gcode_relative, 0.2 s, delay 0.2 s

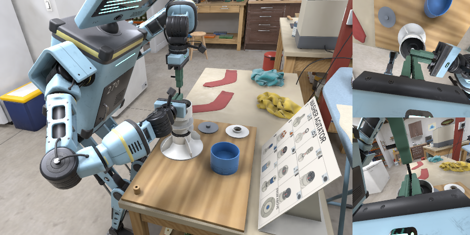R 417 -70 1020, 0 100 -1, 100 0 -1, 6. L 419 -62 1072, -1 -1 -100, 1 -100 1, 6. Camera 698 -890 1443, -29 81 -51, 95 31 -5

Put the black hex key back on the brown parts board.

T1 G91 G1 X0.0 Y0.0 Z0.0 A0.0 B0.0 C0.0 S0.0
T2 G91 G1 X-0.4 Y0.2 Z0.1 A-0.1 B-0.2 C0.0 S37.5
